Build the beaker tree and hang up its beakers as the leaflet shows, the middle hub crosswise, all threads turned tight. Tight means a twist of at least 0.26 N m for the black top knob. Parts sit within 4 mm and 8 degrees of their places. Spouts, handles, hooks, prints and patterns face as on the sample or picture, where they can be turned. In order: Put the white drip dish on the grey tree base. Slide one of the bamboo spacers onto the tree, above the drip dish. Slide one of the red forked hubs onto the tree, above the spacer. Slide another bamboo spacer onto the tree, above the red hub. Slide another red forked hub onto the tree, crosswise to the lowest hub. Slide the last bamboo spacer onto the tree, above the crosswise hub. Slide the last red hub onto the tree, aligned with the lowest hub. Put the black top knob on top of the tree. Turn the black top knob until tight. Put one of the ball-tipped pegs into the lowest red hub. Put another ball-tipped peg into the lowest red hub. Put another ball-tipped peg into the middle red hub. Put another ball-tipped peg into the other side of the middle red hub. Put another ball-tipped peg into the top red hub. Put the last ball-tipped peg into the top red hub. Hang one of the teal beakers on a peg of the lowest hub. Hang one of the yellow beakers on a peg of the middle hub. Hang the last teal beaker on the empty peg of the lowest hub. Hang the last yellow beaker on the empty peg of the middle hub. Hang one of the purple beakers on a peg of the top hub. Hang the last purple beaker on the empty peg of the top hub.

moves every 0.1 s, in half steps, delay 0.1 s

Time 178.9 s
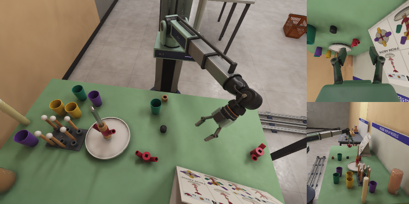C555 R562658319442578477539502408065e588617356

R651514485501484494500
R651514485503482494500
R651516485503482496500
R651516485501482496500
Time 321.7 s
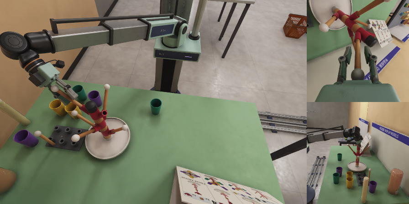C555 R423617335559570460579440512037e406584374

R447436538
R432426545500502502500
R409438548498504512500
R391468545500508524500
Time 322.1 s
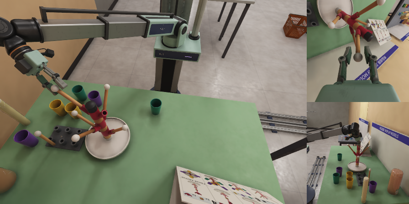C555 R415609340559570460579440512037e399576379

R384512525504508535500
R386554501509506542500
R396586477515504543500
R405604460519502544503
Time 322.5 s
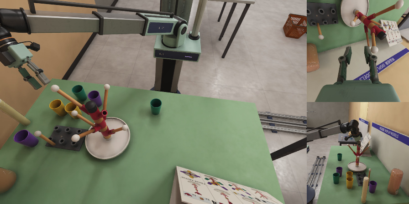C555 R396609344543581460589456507037e390571383

R417612452519502544500
R423618449519500542500
R430622448520500540500
R436624447518500537500
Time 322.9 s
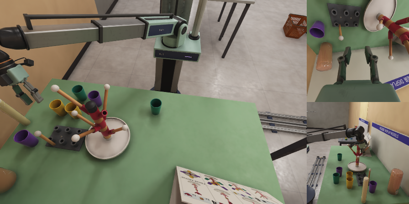C555 R382627337523592468597477503040e387580373

R442626448516500535500
R450624449513500531500
R463616455510500524500
R475604465508500515500
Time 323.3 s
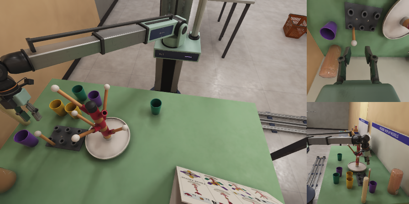C555 R373647328506597476600495502040e387595360

R488580478
R496558485
R499534492
hold
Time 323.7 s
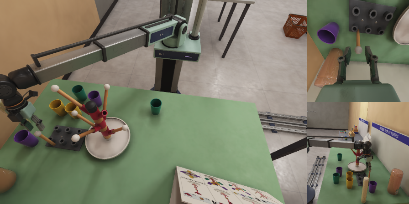C555 R371660324501598479600500502040e388607354

hold
hold
hold
R500512498
R501526494
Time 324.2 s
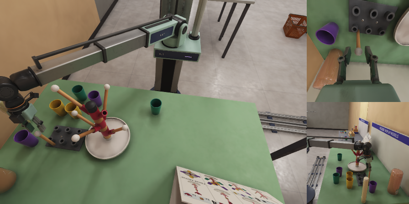C555 R371661324501598479600500502040e388609354

R502548490
R502564486502498500500
R502574486
R501576484
